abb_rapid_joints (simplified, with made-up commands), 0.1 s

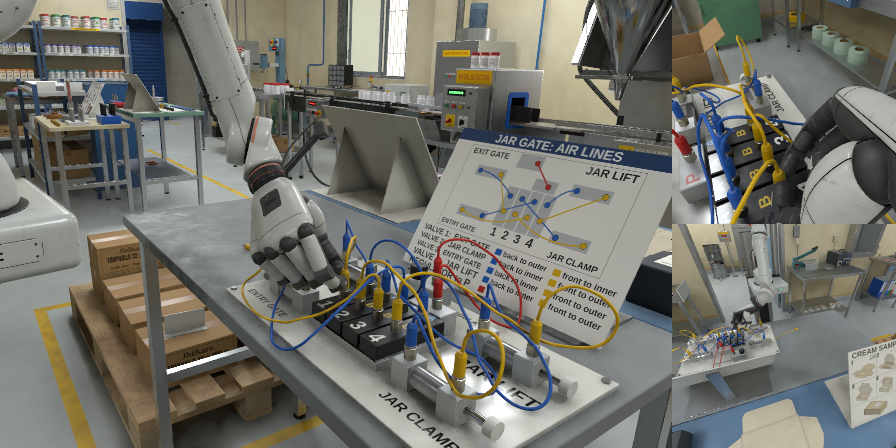R joints 12 35 124 118 -59 41, 495 -298 67, 43 -42 -80, -71 -71 -1, 0, tips 24 53 155, 26 80 158, 9 64 89, -14 61 79, -32 59 72. Torso joints 582. Base. Camera -2 -849 390, 63 72 -29, 76 -65 2
MoveAbsJ [11.7,35.4,124.3,117.8,-59.4,41.0], v10, fine, tool0;
g_MoveTo 0.0;
Set_thumb [23.9,53.0,155.5];
Set_index [25.8,79.8,158.3];
Set_middle [9.0,63.9,89.2];
Set_ring [-14.4,61.1,78.9];
Set_little [-31.5,59.4,71.7];
Set_torso [581.8];
Set_base [0.0,0.0,0.0];

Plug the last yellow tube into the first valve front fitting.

MoveAbsJ [11.7,36.7,123.8,117.3,-59.2,41.8], v60, fine, tool0;
Set_thumb [27.3,77.6,141.4];
Set_index [30.8,55.7,143.3];
Set_middle [9.0,63.9,88.2];
Set_ring [-14.6,61.2,78.7];
Set_little [-30.9,59.3,71.8];
